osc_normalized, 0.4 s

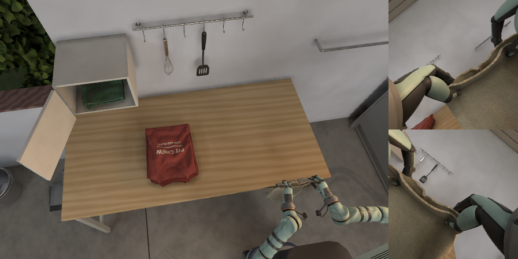R 460 -71 1000, 70 21 -68, 69 1 72, 1, tips 14 33 104, 18 46 105, 5 46 104. L 458 67 999, 70 -20 -68, -70 0 -72, 0, tips 14 -35 103, 18 -47 105, 4 -47 104. Base. Camera 145 582 2335, 46 -7 -89, -15 -99 0

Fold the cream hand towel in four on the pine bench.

[0.161, 0.004, -0.023, 0.000, 0.000, 0.000, 0.99, 0.000, 0.000, 0.000, 0.000, 0.000, 0.000, 0.000, 0.000, 0.000, 0.163, 0.001, -0.025, 0.000, 0.005, 0.000, 1.00, 0.000, 0.000, 0.000, 0.000, 0.000, 0.000, 0.000, 0.000, 0.000, 0.000, 0.000, 0.000]
